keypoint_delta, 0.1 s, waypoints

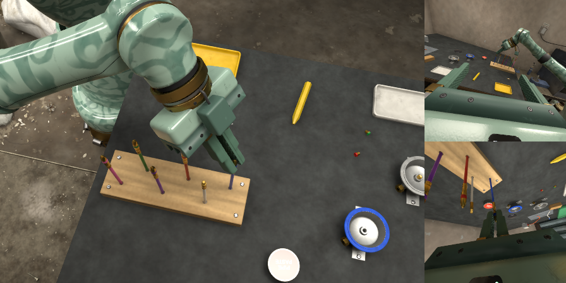R 28 483 184, 45 81 -38, 64 1 77, 7. L 151 386 624, -18 10 -98, -98 -6 18, 110. Camera 627, 0 92 40, 100 0 0

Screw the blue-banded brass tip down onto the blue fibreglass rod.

R533499521437502473444502447 L501500500497499502497499499
